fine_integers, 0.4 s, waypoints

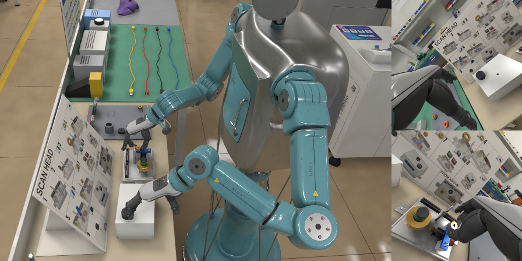R 436 -66 865, 0 0 -100, 98 -21 0, 32, tips 15 30 124, 23 97 127, 6 58 125. L 414 316 987, 1 0 -100, -100 6 -1, 96, tips 15 12 123, 21 -106 124, 4 -107 125. Base. Camera 478 917 1775, -19 -74 -64, -98 17 9
43640,-6610,86535,-24349,-19770,7,3231,1524,3046,12370,2334,9721,12687,615,5833,12509,41405,31646,98689,-21502,22807,-39,9600,1516,1233,12298,2121,-10565,12425,433,-10699,12478,0,0,0

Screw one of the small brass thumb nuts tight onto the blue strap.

43631,-6498,86631,-26217,-17232,11,0,1876,6099,11072,2243,8281,12871,527,4120,11604,41391,31665,98691,-21504,22809,-47,9600,1516,1193,12311,2122,-10561,12426,439,-10690,12482,-4,2,1
